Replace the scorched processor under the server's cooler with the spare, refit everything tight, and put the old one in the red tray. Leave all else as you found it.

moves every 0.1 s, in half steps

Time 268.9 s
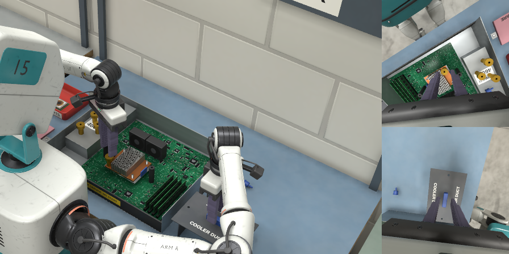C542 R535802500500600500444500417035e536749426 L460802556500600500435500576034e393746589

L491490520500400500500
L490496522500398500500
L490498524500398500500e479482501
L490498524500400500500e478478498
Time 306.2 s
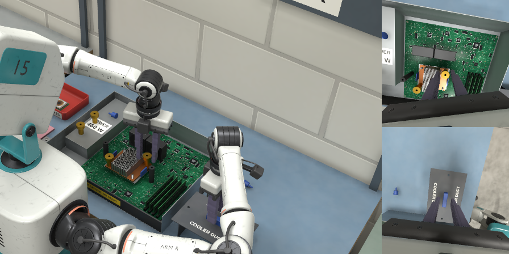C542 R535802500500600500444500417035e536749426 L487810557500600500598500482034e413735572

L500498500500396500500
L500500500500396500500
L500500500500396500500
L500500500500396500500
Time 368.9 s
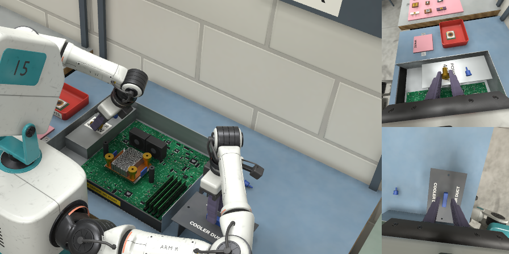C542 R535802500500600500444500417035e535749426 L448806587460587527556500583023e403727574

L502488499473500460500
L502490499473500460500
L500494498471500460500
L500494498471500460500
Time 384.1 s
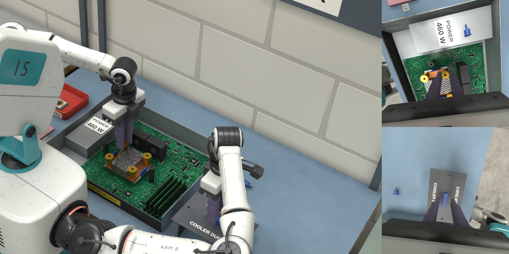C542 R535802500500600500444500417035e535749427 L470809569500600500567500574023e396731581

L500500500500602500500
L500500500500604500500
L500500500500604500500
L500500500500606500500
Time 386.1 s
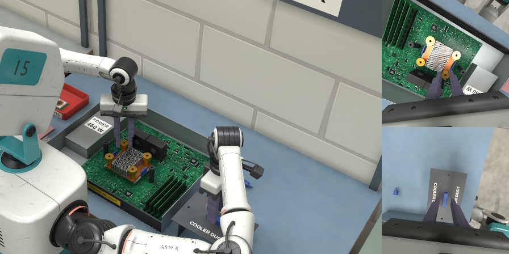C542 R535802500500600500444500417035e535749427 L470809569500600500400500505023e397750588

L500500498500606500500
L500500498500606500500
L500500498500606500500
L500500500500604500500
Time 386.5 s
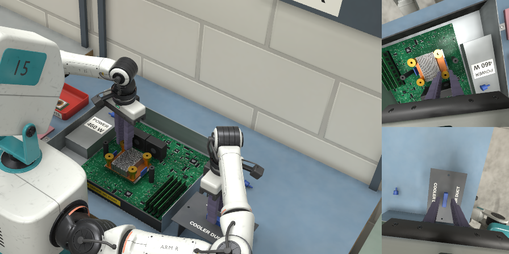C542 R535802500500600500444500417035e535749426 L470809569500600500435500576023e398753589

L500502500500604500500
L500502500500598500500e500500500
L500500500500562500500
hold
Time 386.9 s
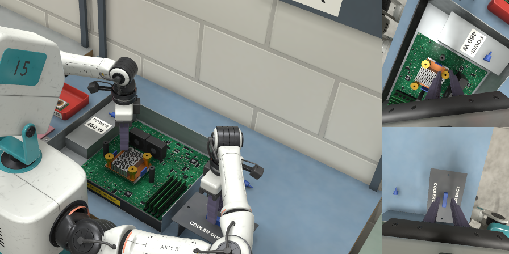C542 R535802500500600500444500417035e536749426 L470809569500600500495500600023e398754589

hold
hold
L500500500500500500511
hold
hold
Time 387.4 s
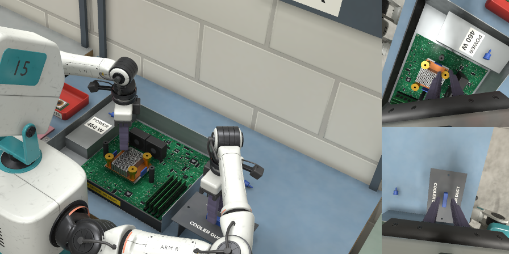C542 R535802500500600500444500417035e535749427 L470809569500600500497500600033e398754589

hold
hold
hold
L498500500500476500500
L498500500500432500500
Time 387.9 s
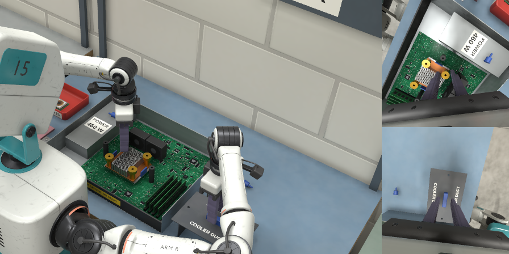C542 R535802500500600500444500417035e535749427 L469809569500600500482500598034e398754589

L500500500500404500500
L502500500500396500500
L502500500500394500500
L500500500500394500500
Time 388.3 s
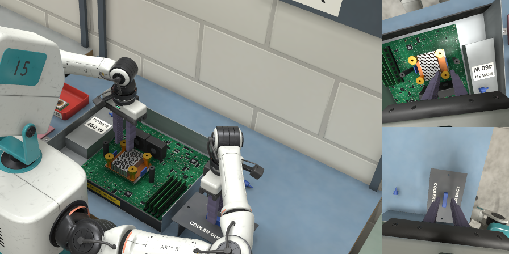C542 R535802500500600500444500417035e535749427 L470809569500600500417500555034e398752589

L498500500500396500500
L500500500500396500500
L500500500500394500500
L500500500500394498500e494484499
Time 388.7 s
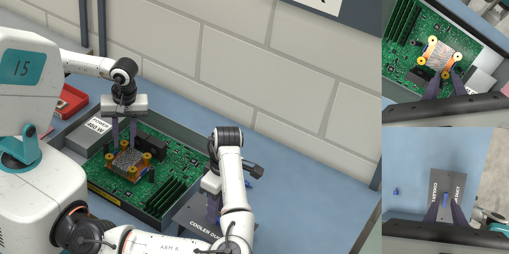C542 R535802500500600500444500417035e535749427 L470809569500600500402500478034e398750588

L500500500500396498500
L500498500498396500500
L500500500498394500500
L500500500500394500500
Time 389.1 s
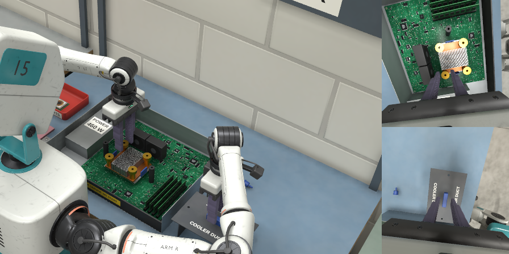C542 R535802500500600500444500417035e535749427 L469809569500600500449500414034e397747588

L500500500500394500500
L500500500500396500500e497480495
L500500500500396500500
L500500500500394500500
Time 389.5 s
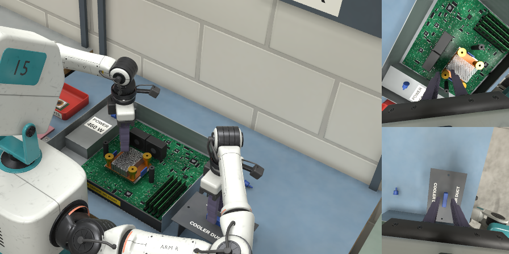C542 R535802500500600500444500417035e536749426 L470809569500600500527500404034e396743587

L500500500500394500500
L500500500500396500500
L500500498500396500500
L500500500500394500500
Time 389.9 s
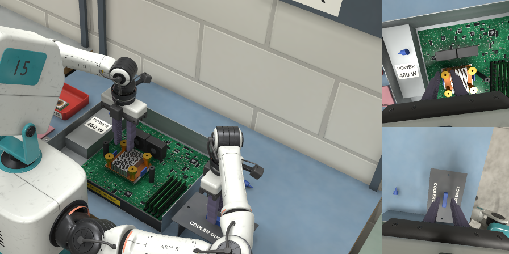C542 R535802500500600500444500417035e536749426 L470809569500600500588500453034e396740586

L500500500502394500500e499476489
L500500498500396500500
L500498500500396500500
L500500502500394500500
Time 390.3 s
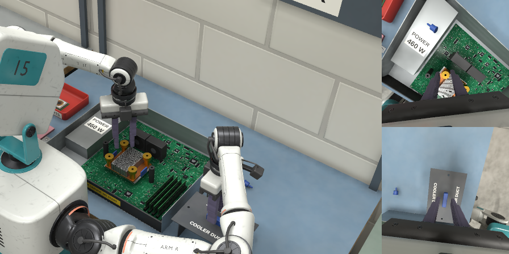C542 R535802500500600500444500417035e536749426 L470809569500600500595500532034e396736584

L500500500500394500500
L500500500500396500500
L500500500500420500500
L500500500500462500500
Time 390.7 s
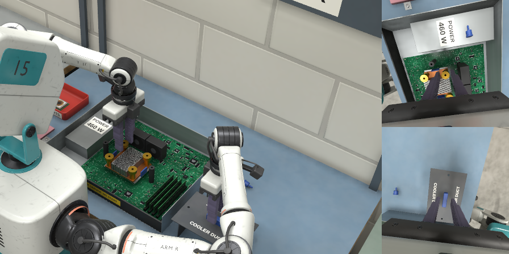C542 R535802500500600500444500417035e535749427 L470809569500600500555500583034e396732581

hold
hold
L500500500500500500466
hold
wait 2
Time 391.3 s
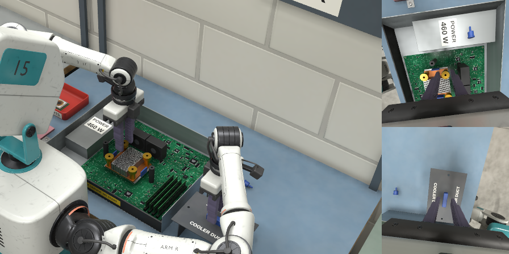C542 R535802500500600500444500417035e535749427 L470809569500600500554500584034e396731581

hold
hold
L500500500500508500500
L500500500500546500500
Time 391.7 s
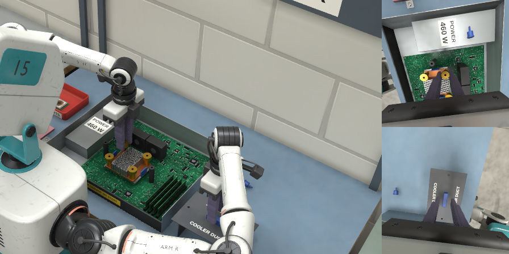C542 R535802500500600500444500417035e535749427 L470809569500600500556500583024e396732581

L500500500500586500500
L500500500500602500500e500516508
L500500500500604500500
L500500500500604500500
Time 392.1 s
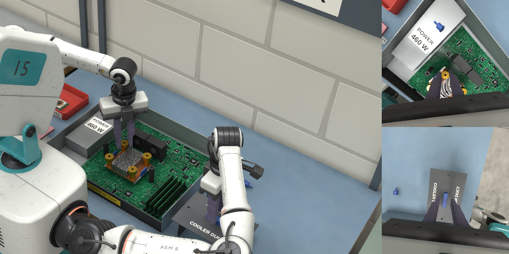C542 R535802500500600500444500417035e535749426 L470809569500600500597500525023e396735583

L500500500500606500500
L500500500500606500500
L500500500500606500500
L500500500500606500500
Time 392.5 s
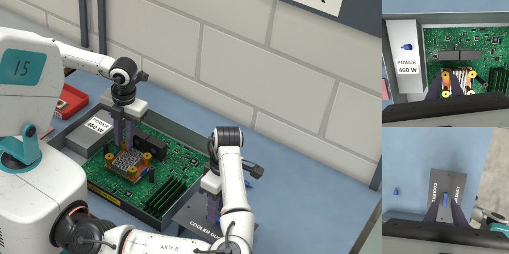C542 R535802500500600500444500417035e535749426 L470809569500600500585500447023e396740586

L500500500500604500500
L500500500500604500500
L500500500500606500500e503510503
L500500500500606500500
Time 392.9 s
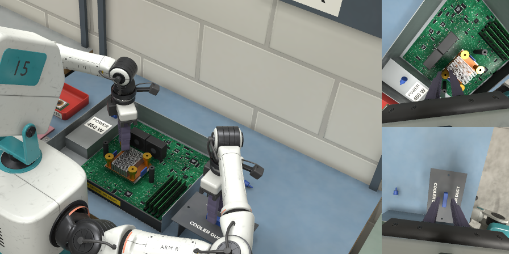C542 R535802500500600500444500417035e535749427 L470809569500600500520500402023e396744587

L500500500502606500500
L500500500502606500500
L500500500500606500500
L500500500500606500500
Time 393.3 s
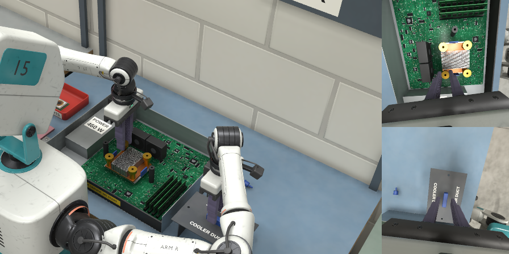C542 R535802500500600500444500417035e536749426 L470809569500600500442500418023e397747588

L500500500500606500500
L500500500500604500500
L500500500500604500500
L500502498500606500500e502506500
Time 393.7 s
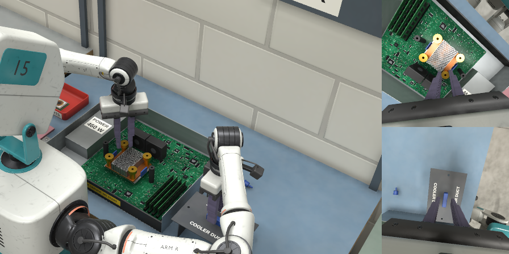C542 R535802500500600500444500417035e536749426 L470809569500600500401500485023e397751588

L500502498500606500500
L500502500500606500500
L500502500500606500500
L500502500500606500500
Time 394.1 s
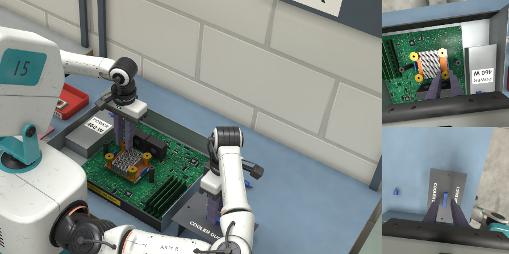C542 R535802500500600500444500417035e535749426 L470809569500600500421500562023e398752589

L500502500500606500500
L500502500500606500500
L500502500500598500500
L500502500500560500500
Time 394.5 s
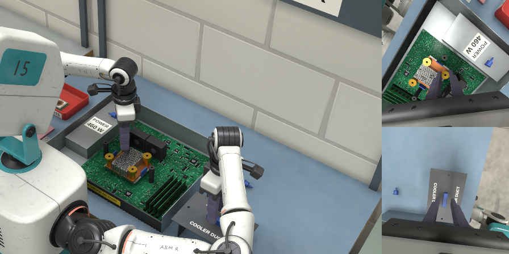C542 R535802500500600500444500417035e535749426 L470809569500600500489500599023e398755589

L500502500500520500500
hold
hold
L500500500500500500511
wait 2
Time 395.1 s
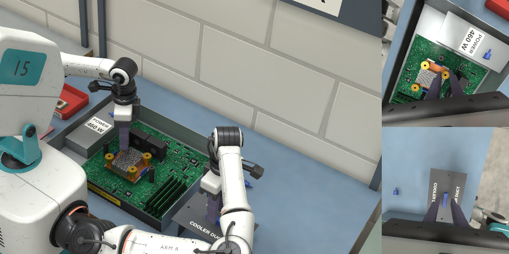C542 R535802500500600500444500417035e535749427 L470809569500600500498500600023e398755589

hold
hold
hold
L500500500500476500500
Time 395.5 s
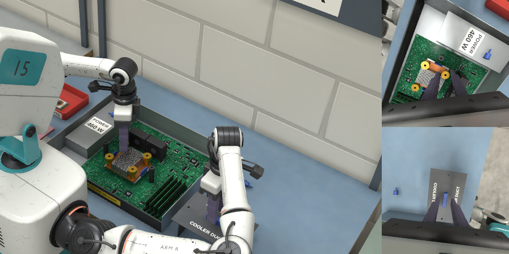C542 R535802500500600500444500417035e535749427 L470809569500600500495500600034e398755589

L500500500500432500500
L500500500500404500500e499482498
L500500500500396500500
L500498500500394500500
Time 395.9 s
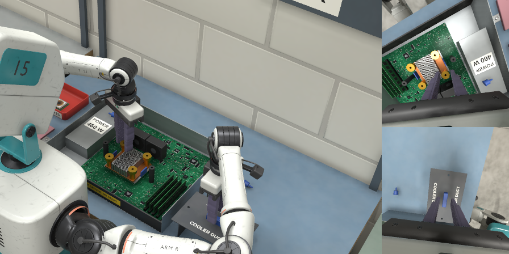C542 R535802500500600500444500417035e535749427 L470809569500600500431500572034e398752589

L500500500500394500500
L500500500500394500500
L500500500500396500500
L500500500500396500500
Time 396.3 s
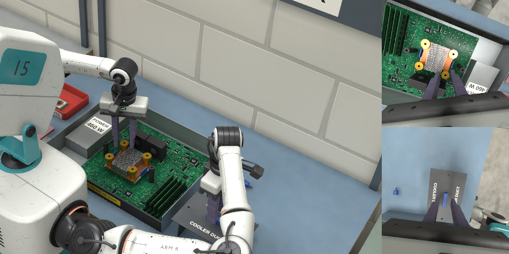C542 R535802500500600500444500417035e535749427 L470809569500600500400500500034e398750588

L500500500500394500500
L500500500500394500500
L500500500500394498500
L500500500500394498500
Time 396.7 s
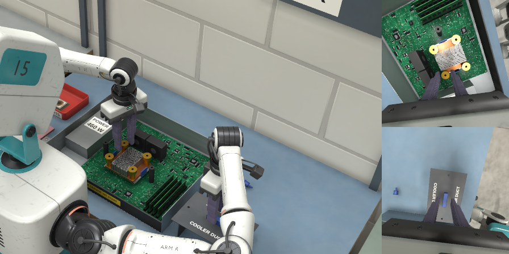C542 R535802500500600500444500417035e535749427 L470809569500600500432500427034e397748588

L500500500500394500500e495482497
L500500500500396500500
L500498500500396500500
L500500500500394500500
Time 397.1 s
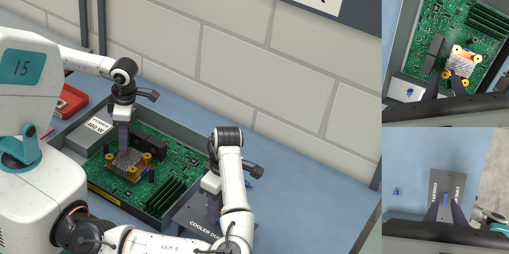C542 R535802500500600500444500417035e536749426 L470809569499600500506500400034e397745587

L500500500500394500500
L500500498500396498500
L500500500500396498500e495478495
L500500500500394500500
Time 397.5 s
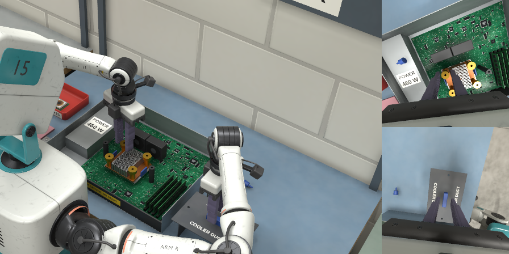C542 R535802500500600500444500417035e536749426 L470809569500600500577500436034e396741586

L500500500500394500500
L500500500500394500500
L500500500500394500500
L500500500500396500500
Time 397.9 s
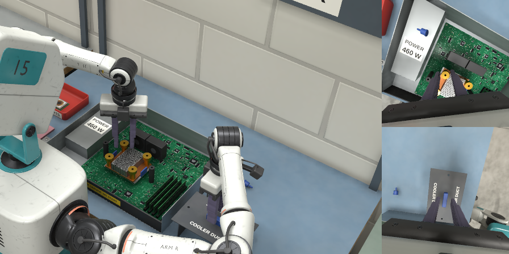C542 R535802500500600500444500417035e536749426 L470809569500600500599500512034e396737584

L500500500500396500500
L500500500500394500500e500474485
L500500500500394500500
L500498500500420500500
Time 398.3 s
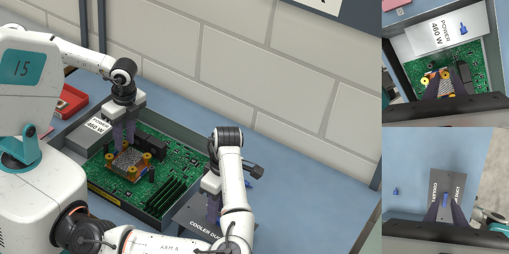C542 R535802500500600500444500417035e535749427 L470810569500600500562500578034e396732582

L500498500500462500500
L500500500
hold
hold
L500500500500500500466
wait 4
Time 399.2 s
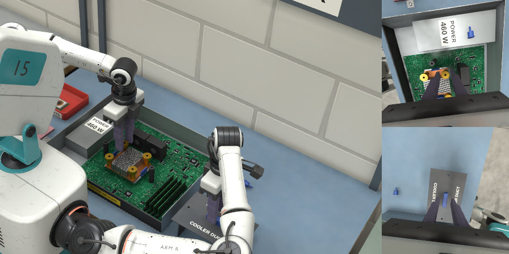C542 R535802500500600500444500417035e535749427 L470809569500600500554500584034e396731581

hold
hold
hold
L500500500500524500500
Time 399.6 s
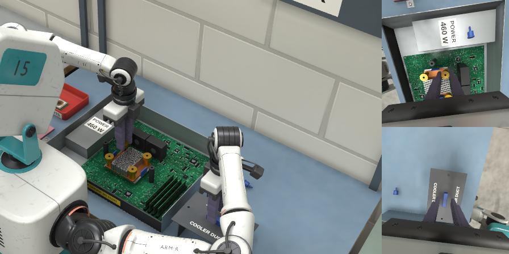C542 R535802500500600500444500417035e535749427 L470809569500600500554500584024e396731581

L500500500500568500500
L500502500500596500500
L500502500500604500500
L500502500500606500500
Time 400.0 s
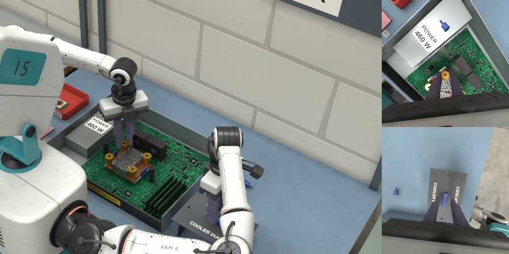C542 R535802500500600500444500417035e535749427 L470809569500600500594500535023e396735583

L500502500500606500500
L500502500500606500500
L500502500500606500500
L500502500500606500500
